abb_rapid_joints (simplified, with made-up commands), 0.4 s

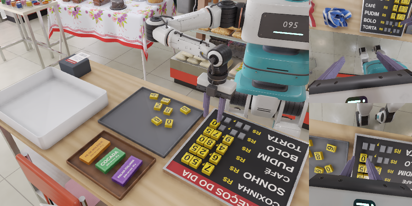R joints 88 52 -90 119 88 -89 -98, 390 -205 909, -1 0 -100, 26 97 0, 44. L joints 130 45 -82 122 -45 103 -95, 266 158 1159, 0 0 -100, 0 -100 0, 128. Torso joints 358. Base. Camera 1171 -112 1573, -73 -31 -61, -36 93 -5
T_ROB_R: MoveAbsJ [87.7,52.2,-90.3,119.1,88.2,-89.0,-98.0], v10, fine, tool0;
T_ROB_R: g_MoveTo 43.7;
T_ROB_L: MoveAbsJ [130.1,44.6,-81.9,122.1,-45.3,103.0,-94.9], v10, fine, tool0;
T_ROB_L: g_MoveTo 128.0;
Set_torso [357.9];
Set_base [0.0,0.0,0.0];

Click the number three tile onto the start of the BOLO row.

T_ROB_R: MoveAbsJ [89.9,69.9,-91.5,126.3,89.3,-88.8,-112.3], v300, fine, tool0;
T_ROB_L: MoveAbsJ [130.2,44.6,-81.8,122.0,-45.2,103.1,-94.9], v10, fine, tool0;
